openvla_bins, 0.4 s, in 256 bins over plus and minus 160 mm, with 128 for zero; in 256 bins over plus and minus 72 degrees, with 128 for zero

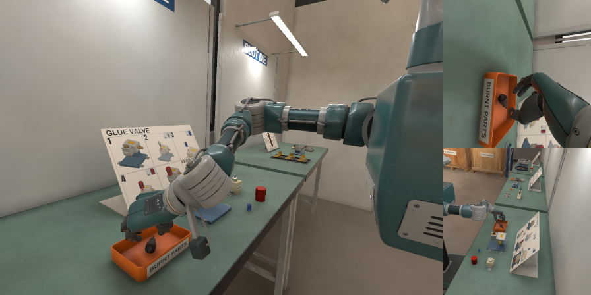R -164 196 457, -20 64 74, -96 0 -26, 33, tips 15 23 124, 24 71 125, 7 71 125, -10 40 66, -21 39 59. Base. Camera 339, 5 -98 -18

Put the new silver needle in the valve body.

145 62 138 106 123 120 103 128 126 128 128 131 128 128 130 128 128 128 128 128 128 128 128 128 128
